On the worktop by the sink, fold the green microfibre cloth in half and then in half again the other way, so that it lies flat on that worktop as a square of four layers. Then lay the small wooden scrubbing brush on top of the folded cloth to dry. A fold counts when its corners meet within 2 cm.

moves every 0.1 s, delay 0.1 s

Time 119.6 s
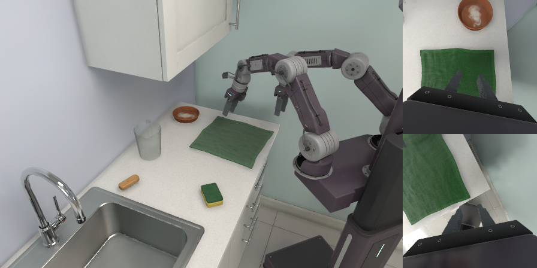C535 R596693569496600502564500576043e651616532 L534696577475595517565504576043e583612512

R489518503502487501500 L501514550507488506500
R490528502501491501500 L496522541506492504500
R492535502500496501500 L491530530504495502500
R496530501 L490527518
R499519500500500500497 L493518508501500501497
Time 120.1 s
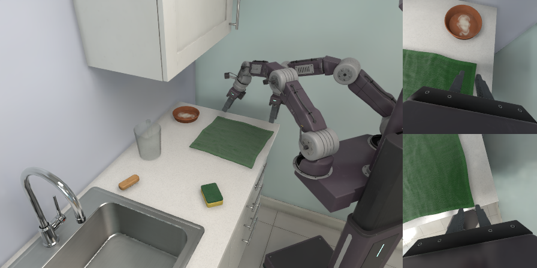C535 R590706570494600503550500587032e646623534 L533706600465591520549500587032e582632529

R501508499 L497507501
R502502498 L500501499
hold
hold
hold
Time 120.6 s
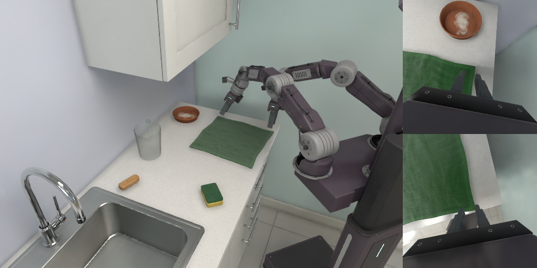C535 R589711570494600503550500587029e645625535 L531711602464591520549500587029e581637531

R501499500
hold
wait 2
L501499499
R502499499
L502498498
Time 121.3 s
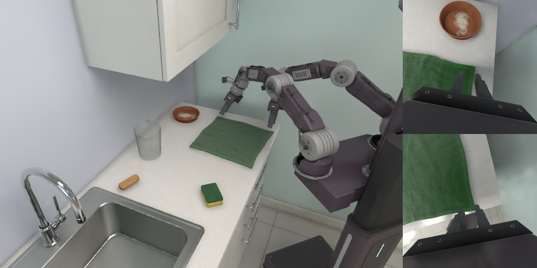C535 R589711570494600503550500587029e645625535 L531711602464591521549500587029e581637531

R502498499
hold
R502499499
hold
R501502499501499501500 L499501500
R500506499 L496505502501499502500
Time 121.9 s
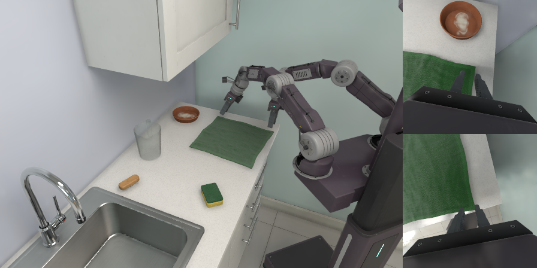C535 R589711570494600503550500587029e645625535 L531711602464591521549500587029e581636531

R500510499500499501500 L492510503502499503500
R500516500500498501500 L489515505502498504500
R499519500 L488516506502498504500
R499518500 L490515505
R500515500 L493513504
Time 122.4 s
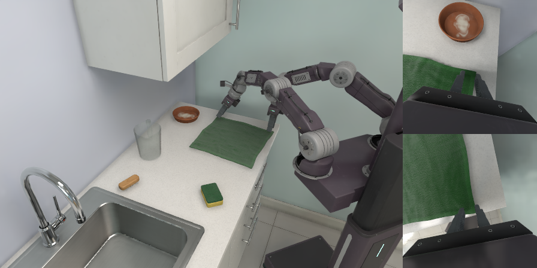C535 R589718570493600504547500588029e644627536 L526717605459589522547500588029e579643533

R501513499 L496511502
R500508499501500501493 L498507501501500500493
L499502499
R501503499500500500492 L499502499500500500490
R500503498 L499502499499500500493
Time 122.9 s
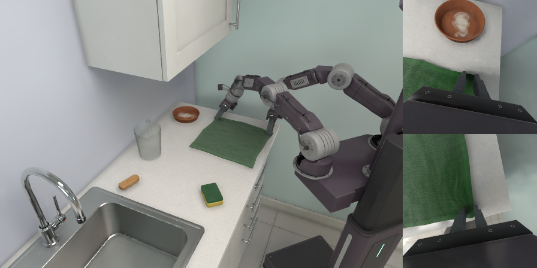C535 R588723570492600505547500588022e643629536 L523722606459588523547499588022e578648534

R500503498499500499494 L500502498500500500490
hold
R501503498500500500495 L500502497500500500495
R501503498500500500495
R501503498 L499502498
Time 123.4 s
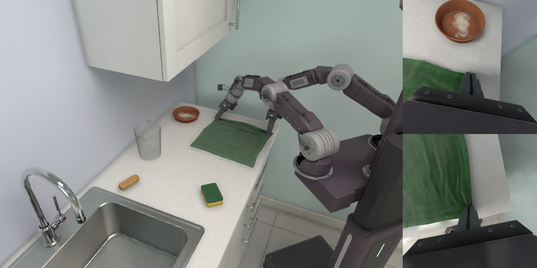C535 R588723570492600504547500588004e642630536 L523722605458588523547500588004e578648534

hold
hold
R501503498500500500490 L500502498499500500490
hold
hold
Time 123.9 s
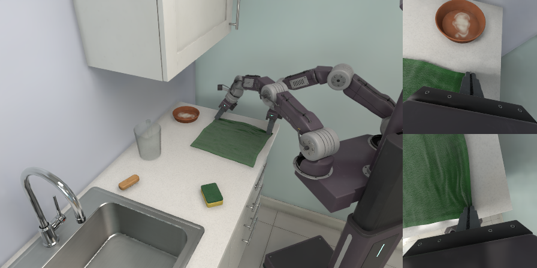C535 R588723570492600504547500588004e642629536 L523722605458588523547500588003e578648534

R500497496499500499500 L499496496501500498500
R498490493499500498500 L497489493501501495500
R496478490499500497500 L495477489502502492500
R495467486498500496500 L494467486503502489500
R493462483497500496500 L494462482504502487500
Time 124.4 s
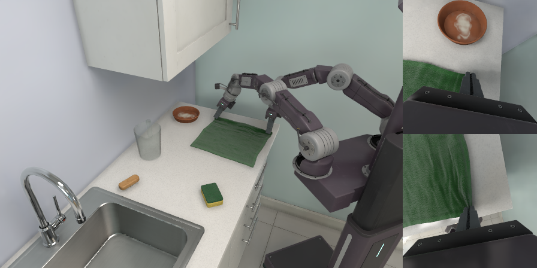C535 R586719568495600503547500588003e642629535 L521718603464590524548496587003e575643531

R492463482498500496500 L493462480503502488500
R491465480499500498500 L491463479501502493500
R490466478500500501500 L490465477499501497500
R490467476500500502500 L489467475498500499500
R490469476500500502500 L490469475497499500500
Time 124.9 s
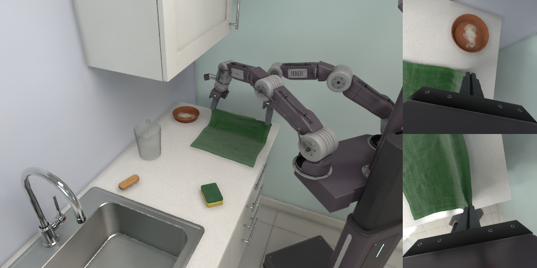C535 R581700558499600501547500588003e640628529 L516699593480594528549485586003e568635523

R492477481500500502500 L492476480
R495485488 L495485486
R498493494500500501500 L498493493
hold
hold
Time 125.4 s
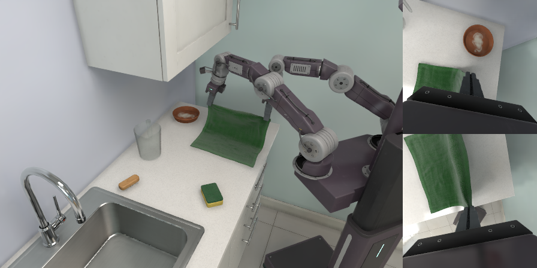C535 R577689550496600502547501588003e639627525 L511688584480594526549487586003e567630519

hold
hold
hold
hold
R498501494499500501500 L499501494499500500500
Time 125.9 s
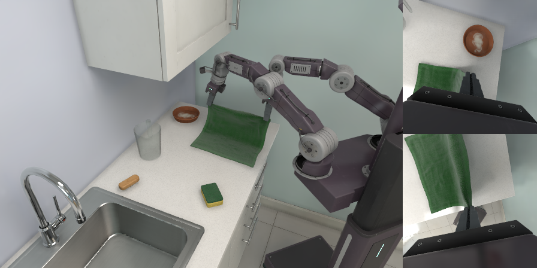C535 R577689550496600502547501588003e639626525 L511688584479594525548487587003e567631519

R494504487498500501500 L495504488498500499500
R487510477497500502500 L489510478498501496500
R481515468495500504500 L484516469497501494500
R478520461494500504500 L481521463497501494500
R479523461493500504500 L480524461496501494500
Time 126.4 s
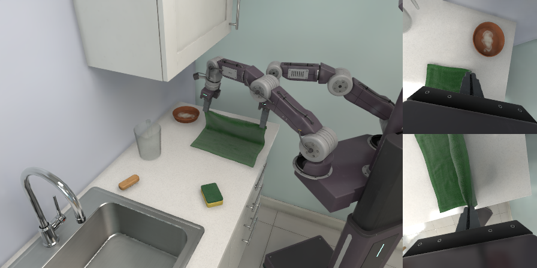C535 R570695539492600496547507588003e637629523 L505694574486596522549488586003e562632516

R481527462493500504500 L481526461496500495500
R482529465493500503500 L483530464496500496500
R485529470494500503500 L486530470496500497500
R488528476495500503500 L489528477497500498500
R492524482 L492524482498500500500
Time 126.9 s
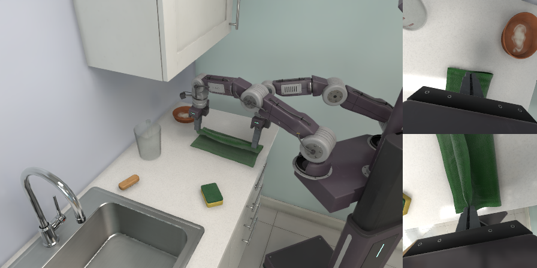C535 R560710521488598485547519586003e631636518 L495710556494599515548489587003e553639510

R495521487 L495521486
R497516490 L497516489500500502500
R498512492 L498512492
R499506496 L499506496
R501502499 L501502498
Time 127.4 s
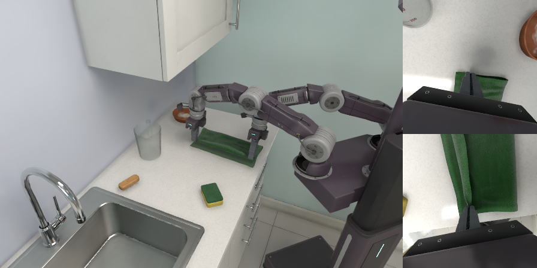C535 R557719515487598484546521586003e628642515 L493719550493599515548491587003e551640507

hold
L502499499500500501500
hold
hold
hold
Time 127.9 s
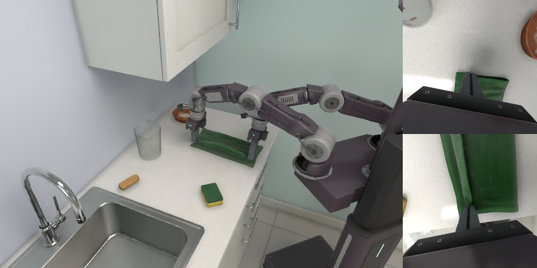C535 R556720515487598484546521586003e628643515 L492720550492599515548491587003e551639507

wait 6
R501494499499500501500 L501492500500500499500
R500489498498500502500 L501487500
R498491497498500502500 L500490500501500499500
R496497495498500502500 L499497501501500500500
R497504496 L499505500501500501500
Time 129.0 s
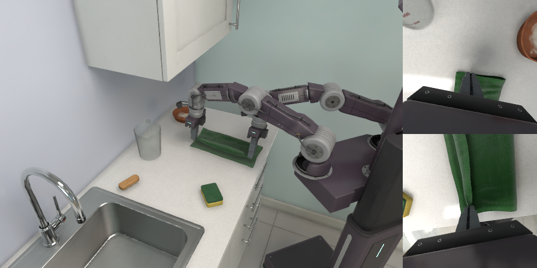C535 R555717514484597482546524586003e629641515 L492717551494599515548490587003e550640507

R500509498501500501500 L500509500501500502500
R502507499 L501506500
L502501499500500501500
hold
hold
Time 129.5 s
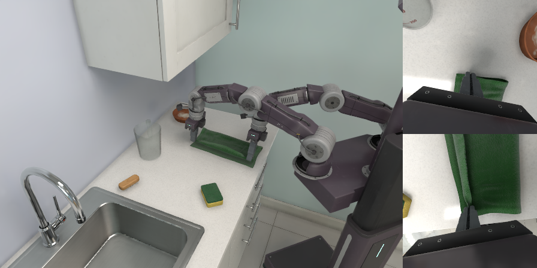C535 R555720513483597482546524586003e628642515 L492720551492598516548490587003e550640507

hold
hold
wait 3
R501498500500500500530 L501498500500500500531
R501497500 L501497500
R501497499 L502496499
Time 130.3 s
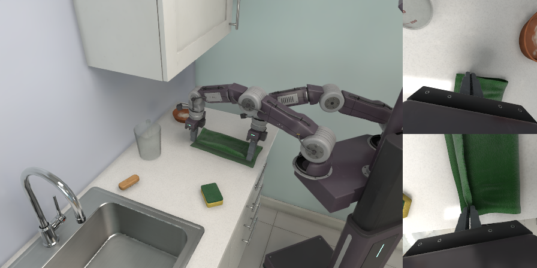C535 R555719514484597482546523586020e628642515 L491719551492598516548490587003e550640507

R501496498 L501496498
R499496493499500501500 L498497493500500501500
R495494487498500503500 L495496487
R493485483496500504500 L493487482501500499500
R493473483495500505507 L495475482502500498507
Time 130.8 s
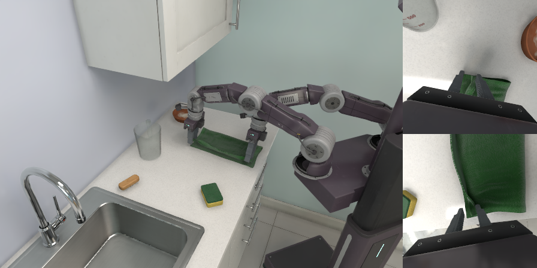C535 R553717510481596480545526585033e628642514 L490718547491598516548490587034e550639505

R497466495498500505500 L505465491
R502465508502501504510 L518463500500500500510
R505473513503501503500 L521470504
R505484510502500502500 L516481503
R502493505 L508491501500500500500
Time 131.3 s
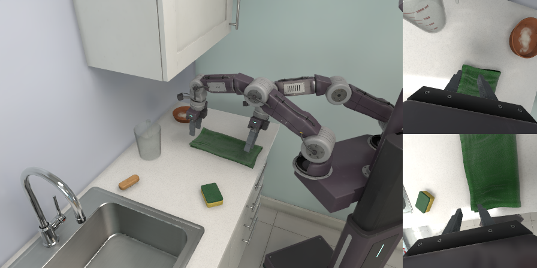C535 R552702511474594480544530585043e632633514 L494702545492598517548489587044e554629502

R500498501501500500500
hold
R502499499
hold
hold
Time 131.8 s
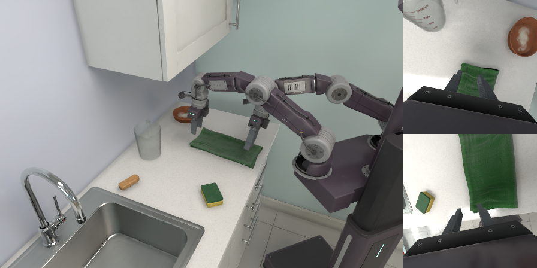C535 R551701512474595481544529585043e632632514 L495701545492598517548489587044e555627501

L502499500
R503499500 L502499500
hold
hold
hold
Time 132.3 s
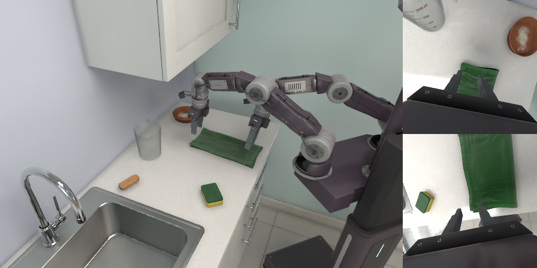C535 R552701512474595481544529585043e633632514 L495701546492598517548489587044e555626502

R506499502 L508499497499504501500
R512498506501500499500 L515500494499509501500
R521496511502500498500 L525501490498515501500
R529495515503500497500 L533502487497521501500
R532495518503500496500 L538503486497524501500
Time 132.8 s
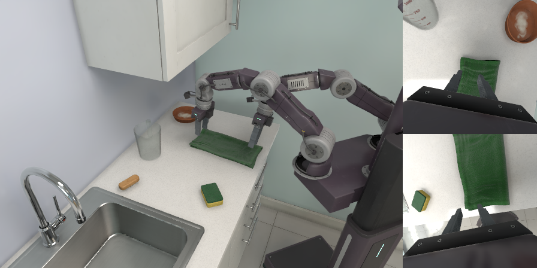C535 R558700516476595482544527586043e636627515 L502702543494598516562491578044e559621500

R533495519503500495500 L539503485497525501500
R532495519503500495500 L538503485497525501500
R532495519503500495500 L538504485496525500500
R532495519504500495500 L538504485496525500500
R532495519504500496500 L538504485497525501497
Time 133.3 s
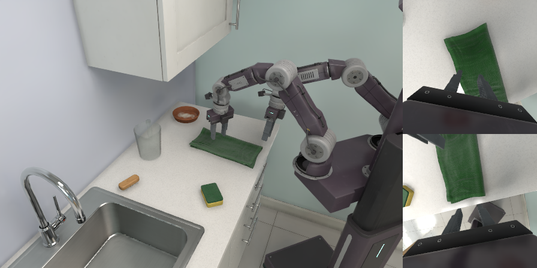C535 R574698526484598488546519587043e645617517 L522704535498599512591497542044e570609495

R532495518503500496500 L538503484497525501500
R533495519503500495500 L539503484496525501500
R533495519503500495500 L538503485496525500500
R532495519504500495500 L538504486497525500500
R531494519504500495500 L538504485497524501500
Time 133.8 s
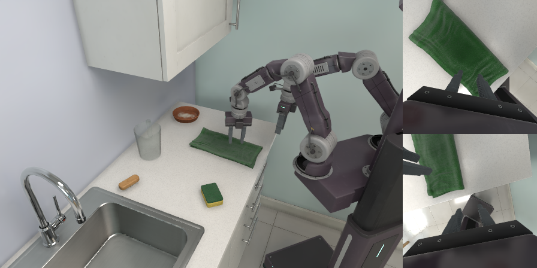C535 R591695537491599493547510588043e653609519 L542707528500600507600500497041e581602491

R531494519503500496500 L538504485497524501500
R532495519503500496500 L537503486496524501500
R530496517503500495500 L535503486496523500500
R523496513503500496500 L528502489498518500500
R515497509 L518501493499512500500
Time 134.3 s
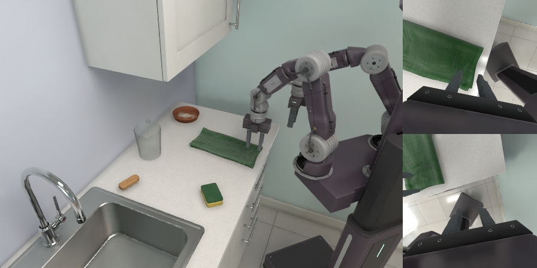C535 R607693546498600499548502588043e661605520 L561709520500600501589501455041e592597486

R508499504501500499500 L509500497
L503500499
hold
hold
L501499500500500500500
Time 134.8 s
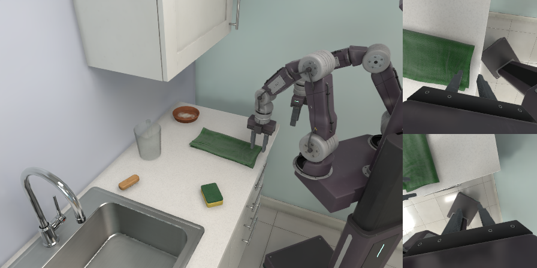C535 R609693548500600500548500588043e663604520 L564709519500600500586500448041e595596485

hold
hold
R500500500 L500500500
hold
R500499500
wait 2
